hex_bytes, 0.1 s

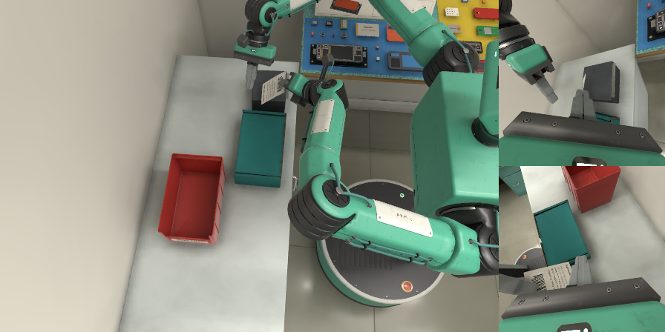R -24 973 685, -17 81 -56, -95 1 31, 0. L 78 969 683, -54 57 62, 70 71 -5, 0. Base. Camera 1151, -2 92 40, 100 3 0

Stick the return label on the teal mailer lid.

800800800800800800FFF6CC7D978D7F481A810FFF800800800
